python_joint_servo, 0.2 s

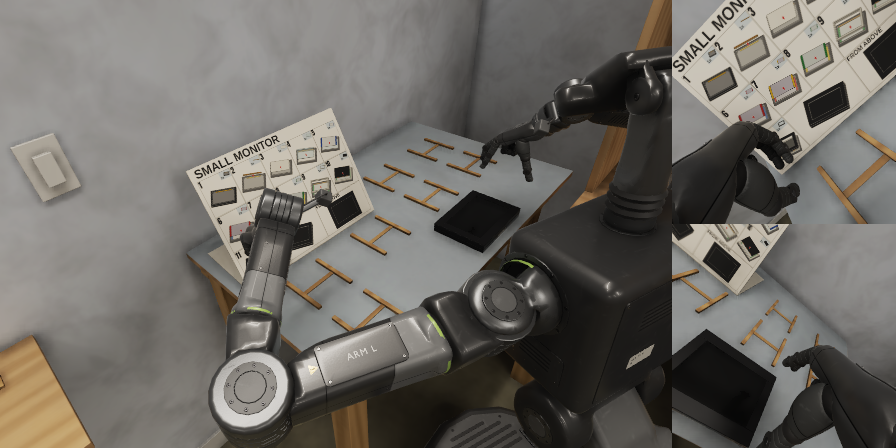R joints 100 63 -74 129 78 -78 46, 428 -190 138, 0 0 -100, 93 36 0, 96, tips 15 -12 123, 24 104 125, 7 107 125, -10 40 66, -21 39 60. L joints 118 89 -100 119 -108 72 -138, 438 421 102, 0 -1 -100, -99 -17 0, 25, tips 15 -27 124, 24 -66 125, 6 -67 125, -10 -40 66, -21 -39 59. Torso joints 221. Base. Camera -223 548 706, 73 -30 -62, -43 -90 -7
right.servo_j([1.754, 1.093, -1.283, 2.244, 1.358, -1.370, 0.808])
right.gripper.move(0.096)
right.move_thumb(0.015, -0.012, 0.123)
right.move_index(0.024, 0.104, 0.125)
right.move_middle(0.007, 0.107, 0.125)
right.move_ring(-0.010, 0.040, 0.066)
right.move_little(-0.021, 0.039, 0.060)
left.servo_j([2.062, 1.556, -1.741, 2.073, -1.878, 1.256, -2.411])
left.gripper.move(0.025)
left.move_thumb(0.015, -0.027, 0.124)
left.move_index(0.024, -0.066, 0.125)
left.move_middle(0.006, -0.067, 0.125)
left.move_ring(-0.010, -0.040, 0.066)
left.move_little(-0.021, -0.039, 0.059)
torso.move(0.221)
base.move(0.000, 0.000, 0.000)

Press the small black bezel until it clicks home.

finish()
